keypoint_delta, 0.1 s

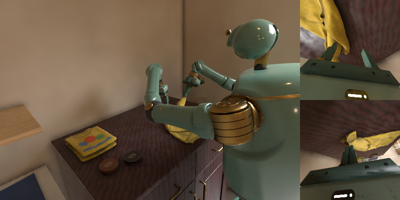R 210 376 1084, -49 81 -33, 56 0 -83, 2. L 40 377 957, 15 97 22, -83 0 56, 77. Base. Camera 487, -2 35 94, 100 6 0

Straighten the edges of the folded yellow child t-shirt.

R500501500499499503504499495 L500500500500501500500501500 B500500500
